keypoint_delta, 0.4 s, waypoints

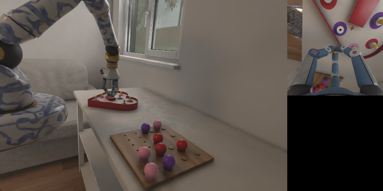R -164 252 863, 0 100 0, 93 0 36, 7, tips 0 -11 146, 9 5 147, -11 6 146. Camera 352, 2 27 96, 100 -8 0

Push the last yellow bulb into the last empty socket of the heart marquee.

R476517538506501506494500499t500508496i489493494m510494494
